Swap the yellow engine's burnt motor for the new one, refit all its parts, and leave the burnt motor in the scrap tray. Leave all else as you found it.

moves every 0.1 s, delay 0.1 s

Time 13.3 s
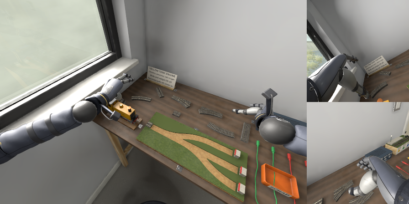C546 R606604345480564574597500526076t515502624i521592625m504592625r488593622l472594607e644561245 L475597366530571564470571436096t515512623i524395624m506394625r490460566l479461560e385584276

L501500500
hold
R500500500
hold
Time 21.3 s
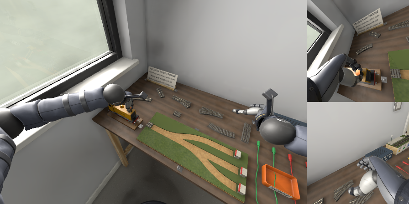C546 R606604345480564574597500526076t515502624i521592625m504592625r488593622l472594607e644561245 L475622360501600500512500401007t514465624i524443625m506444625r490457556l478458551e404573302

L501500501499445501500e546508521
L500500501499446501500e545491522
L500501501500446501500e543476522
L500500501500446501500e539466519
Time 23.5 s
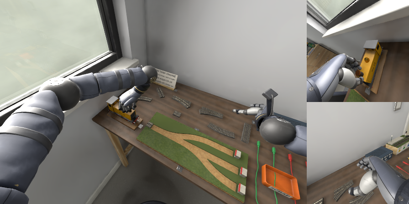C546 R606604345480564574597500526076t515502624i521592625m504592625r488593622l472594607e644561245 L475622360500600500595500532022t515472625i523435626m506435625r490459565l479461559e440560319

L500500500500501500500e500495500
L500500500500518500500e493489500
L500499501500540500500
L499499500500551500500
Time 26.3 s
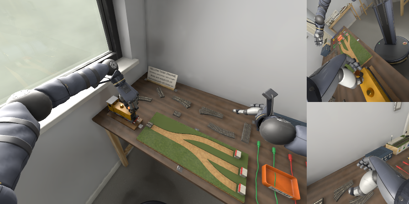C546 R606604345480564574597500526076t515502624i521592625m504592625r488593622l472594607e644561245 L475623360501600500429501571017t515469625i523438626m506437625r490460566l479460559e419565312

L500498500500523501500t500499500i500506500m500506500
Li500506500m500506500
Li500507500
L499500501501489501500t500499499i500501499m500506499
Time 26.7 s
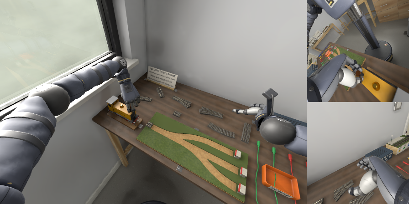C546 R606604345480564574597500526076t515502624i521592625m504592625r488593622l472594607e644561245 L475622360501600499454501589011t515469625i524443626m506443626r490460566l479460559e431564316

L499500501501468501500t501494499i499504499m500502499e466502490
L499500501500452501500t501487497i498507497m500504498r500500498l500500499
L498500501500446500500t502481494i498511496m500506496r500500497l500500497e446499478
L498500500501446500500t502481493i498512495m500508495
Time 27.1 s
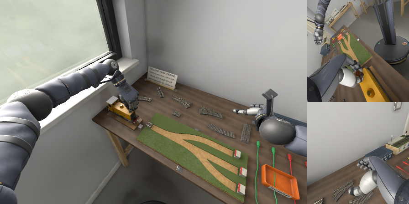C546 R606605345480564574597500526076t515502624i521592625m504592625r488593622l472594607e644561245 L475623360499600500416500554008t515467625i524444626m506444626r490460565l479460559e419565312

L499500500501447500500t503482494r500500497
L500499500500450499500m499510495r500500497l501499498e463487476
L499499500500457499500i496510496l501499498
L499499500501463500500t505483494r500500497l501499498e483478489
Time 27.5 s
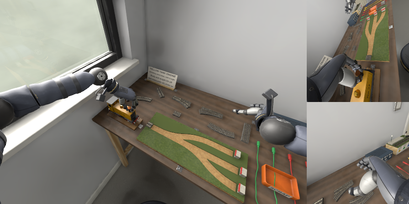C546 R606605345480564574597500526076t515502624i521592625m504592625r488593622l472594607e644561245 L475623361499600499402499480006t513466624i525446626m507444625r490460561l479460555e400562302

L499499500501466500500l500500498
L499499500500468500500r500499497l500500498
L500499500500469500500e498484499
L500499499500470500500m500508496r500499498l500499498
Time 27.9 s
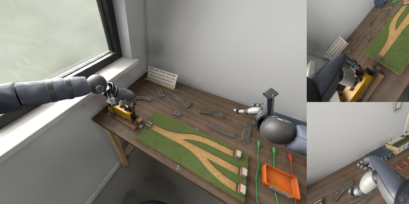C546 R606604345480564574597500526076t515502624i521592625m504592625r488593622l472594607e644561245 L475622361499600499424499434007t514466624i524444626m506444625r490459558l479459553e395553299

L500500499500468500500
L500500499500464500500e506504506
L500499499500460500500i497512495r499499499
L500499499500455500500e520507515
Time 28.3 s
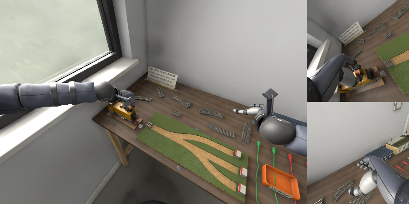C546 R606604345480564574597500526076t515502624i521592625m504592625r488593622l472594607e644561245 L475622361500600500467500406007t514466624i524444626m507444625r490459557l479459551e397552300

L501500500500449500500
L501500500500446500500e539508524
L501499500500446500500
L501499500499446501500e543509520
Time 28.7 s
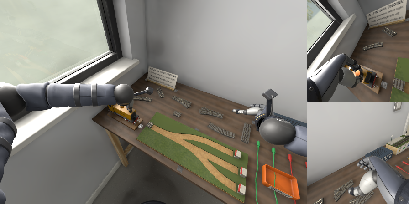C546 R606604345480564574597500526076t515502624i521592625m504592625r488593622l472594607e644561245 L475623361501600500542500409007t514467624i524445626m507445625r490458556l478459551e409556309

L501500500499445500500e545505518
L501500499499445500500e544494515
L501500499499446500500t505482494i498511496r500499499e544480513
L501500500499446501500e541486509
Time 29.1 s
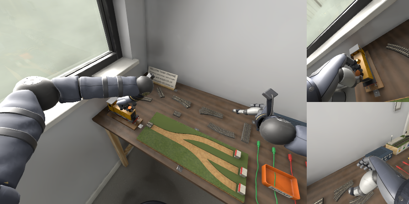C546 R606604345480564574597500526076t515502624i521592625m504592625r488593622l472594607e644561245 L475623361501600500595500470007t514467624i524445626m506445625r490458556l478459551e427557316

L501499500499447500500e535495506
L501499500499464500500
L501500500499486500500
L500500500500497499500
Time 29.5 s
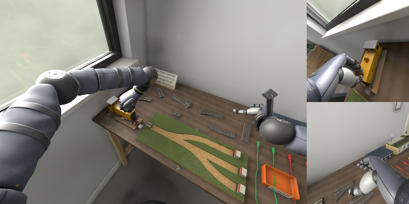C546 R606605345480564574597500526076t515502624i521592625m504592625r488593622l472594607e644561245 L475623360499600500595501531007t514466624i525445626m507444625r490457556l478458551e441554319

hold
Lt506482494
Lt505485495i497510496m499507497
Lt502494499i499504499m500503499
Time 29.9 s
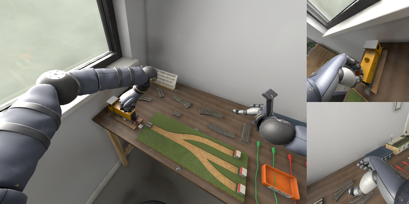C546 R606604345480564574597500526076t515502624i521592625m504592625r488593622l472594607e644561245 L475623360500600500595500532007t515467624i525445626m507444625r490457556l478458551e441554319

Lt500501500i500499500m500499500
Lt500502500i500498500m500498500
L501500501t500503500i500497500m500497500
Lt500504500i500496500m500496500
Lt500505500i499491500m500492500r500500503l500501502
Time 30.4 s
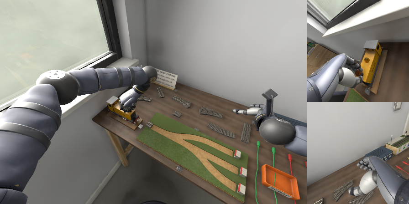C546 R606604345480564574597500526076t515502624i521592625m504592625r488593622l472594607e644561245 L475623361500600500595500532012t514469624i525443626m506442625r490457556l478458551e442554319

Lt501502500m500492500r500501504l500502505
Li499495499m500495500r500502507l500501504
Lm500499500
L500500499500502500500r500499504l500500502
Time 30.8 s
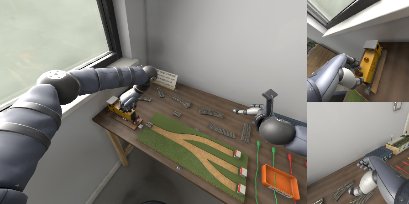C546 R606604345480564574597500526076t515502624i521592625m504592625r488593622l472594607e644561245 L475623361500600500595500532024t515473625i524434626m506434625r490459560l478460555e442554319

L500500500500519500500r500500502e493490500
L499499500500540500500r500500502
L499499499500551500500r500501502l501500502
L499500499500553500500e470480493
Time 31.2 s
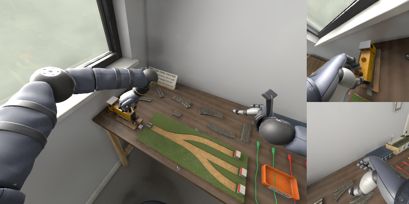C546 R606605345480564574597500526076t515502624i521592625m504592625r488593622l472594607e644561245 L475623361500600500600500502023t515472625i524434625m506434625r490459564l478460557e438551318

L500500500500553500500
L500499500500553500500l500500501
L500499500500553500500l500501501e461485485
L499500500500554500500
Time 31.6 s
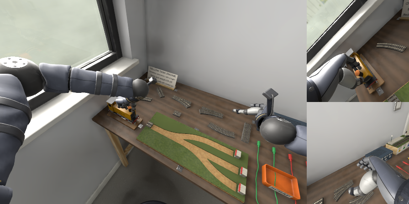C546 R606604345480564574597500526076t515502624i521592625m504592625r488593622l472594607e644561245 L475622361500600500569500428023t515472625i524434625m506434625r490459566l479460559e423543315

L499500499500554499500e459493479
L499500499500553499500
L500500500500549500500e472494482
L500501501499545500500
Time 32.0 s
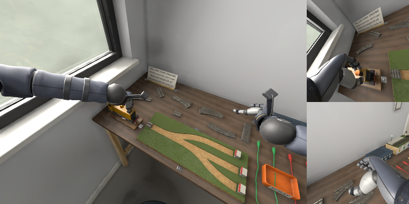C546 R606604345480564574597500526076t515502624i521592625m504592625r488593622l472594607e644561245 L475622360500600500493500400023t515472625i524434625m506434625r490460566l478461559e407539306

L500500501499540499500e497480493
L499499502500530499500
L499498503501522499500
L500499502500520499500e496506499
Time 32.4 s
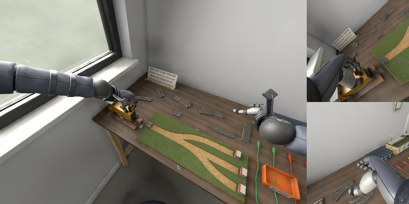C546 R606604345480564574597500526076t515502624i521592625m504592625r488593622l472594607e644561245 L475622360499600499438499421023t515472625i524434625m506434625r490460566l478461559e404532302

L500500501500520500500e486526497
L499501500500521500500
L499501500500526500500e487544497
L500500500500531500500e493547499
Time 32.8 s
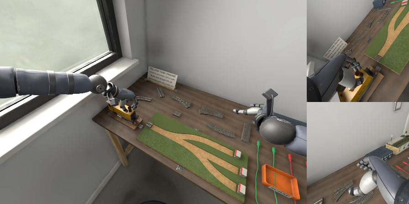C546 R606604345480564574597500526076t515502624i521592625m504592625r488593622l472594607e644561245 L475622360500600499417499444023t515472625i524434625m506434625r490460566l478461559e400540302

L499500500501533500500e502543502
L500500500501539500500e514537509
L500500500500548500500
L500500500500553500500
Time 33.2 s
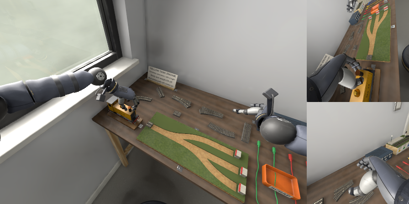C546 R606604345480564574597500526076t515502624i521592625m504592625r488593622l472594607e644561245 L475622361499600500400499493023t515472625i524434625m506434625r490460566l478461559e401559303

L501500500500554500500t500498500i500501500m500502500e549504526
L501500500500555500500t500495500i500504500m500505500
L501499500501554501500t500495500m500505500
L500499500500538501500t500495500i500504500m500505500
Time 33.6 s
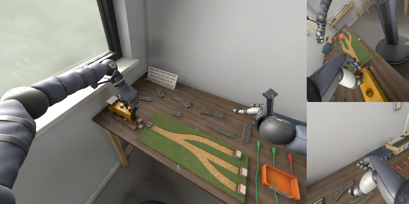C546 R606604345480564574597500526076t515502624i521592625m504592625r488593622l472594607e644561245 L475622360501600500427501568020t515471625i524435625m506436625r490460566l478461559e421563313

L500499501500516501500t500500499i500504500m500505500
Lt500500499i500504500m500505500
L499499500i500505500m500505500
L499499500501483502500i500505500m500505500e482496496
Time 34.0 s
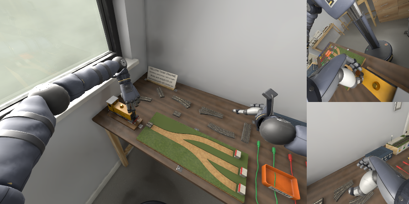C546 R606604345480564574597500526076t515502624i521592625m504592625r488593622l472594607e644561245 L475622360501600499454501589012t515469624i524441625m506442625r490460566l478461559e432563317

L499500501501461502500t500501500i500505500m500500499
L498500501500449500500t500496499i499502499m500503498e447500481
L497500500500446499500t501490498i498504498m499505497r500500498l501499498
L498500500501446500500t501484495i498507496m499509496r500500497
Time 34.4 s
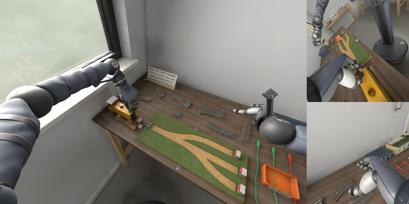C546 R606604345480564574597500526076t515502624i521592625m504592625r488593622l472594607e644561245 L475622361499600500418499557011t515469624i524444626m507444625r490460566l478461559e417563312

L499500501501447500500m499510496l501499497e457490475
L499499500500452499500i498508497r500500497e468481480
L499499500500460499500r500500497l500500498
L499500500501465500500m500510495l500500498e487476492
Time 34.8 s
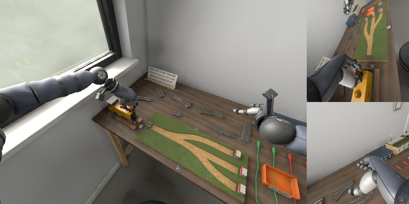C546 R606604345480564574597500526076t515502624i521592625m504592625r488593622l472594607e644561245 L475623361499600500401499483007t515466623i524444625m506444626r490460563l479460557e400558302

L499499500501468500500r500500497l500500498
L499499500500470500500
L500500499500471500500i499508497r500499497l500499498e499494499
L500500499500471500500
